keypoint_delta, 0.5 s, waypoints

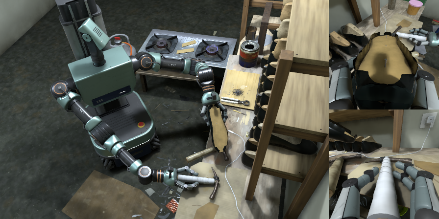R 20 1252 669, 99 10 -6, -6 -2 -100, 32, tips 0 -20 145, 12 33 147, -12 26 146. L 138 1138 908, 14 62 -77, -98 0 -18, 54, tips 0 35 145, 12 -39 146, -12 -34 147. Camera 1281, -7 75 66, 100 10 0

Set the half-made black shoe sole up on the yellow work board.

R501500500501500528498498471t500480500i500506500m500512500 L500498501515501503487500498t500475493i500519497m500520495
